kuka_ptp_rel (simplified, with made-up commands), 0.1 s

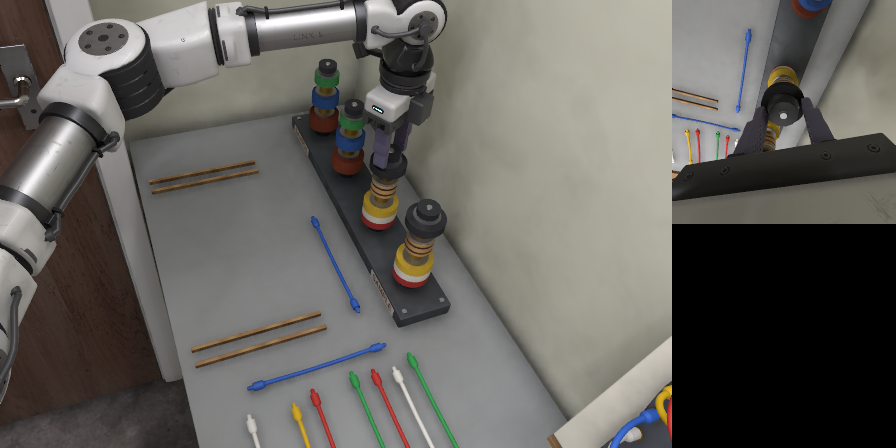R joints -30 100 87 71 -98 -95 49, 857 -65 994, 1 -1 -100, 100 -1 1, 44. Torso joints 631. Base. Camera 250 -369 1555, 57 36 -74, 61 -79 8

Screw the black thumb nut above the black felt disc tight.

GRIP(20.7)
